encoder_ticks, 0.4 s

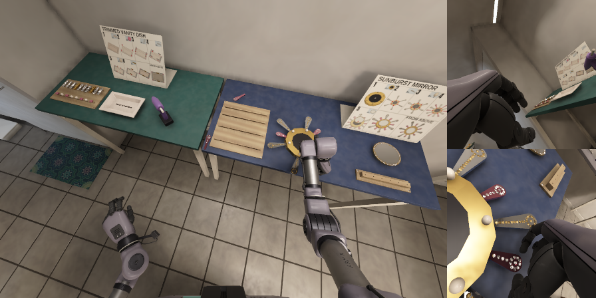R joints 20 17 72 -5 -102 93, 458 -467 13, -7 28 -96, -24 -94 -26, 21, tips 16 21 108, 23 71 109, 5 44 73, -11 41 65, -27 38 59. L joints -55 24 117 -96 -52 125, 261 400 144, 63 44 -64, -53 -37 -77, 34, tips 15 -22 125, 23 -72 125, 5 -72 125, -11 -40 66, -27 -38 59. Torso joints 634. Base. Head 0 66. Camera 220 0 786, 41 0 -91, 0 -100 0
2272,2246,2872,1991,886,3104,21,16,21,108,23,71,109,5,44,73,-11,41,65,-27,38,59,1425,2319,3383,960,1457,3470,34,15,-22,125,23,-72,125,5,-72,125,-11,-40,66,-27,-38,59,634,0,0,2048,2049,2798

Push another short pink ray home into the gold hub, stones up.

2275,2260,2939,2002,818,3093,20,16,22,109,23,71,109,5,44,73,-12,41,65,-27,38,60,1425,2319,3383,960,1457,3470,35,15,-22,125,23,-72,125,5,-72,125,-11,-40,66,-27,-38,58,634,0,0,2048,2048,2798
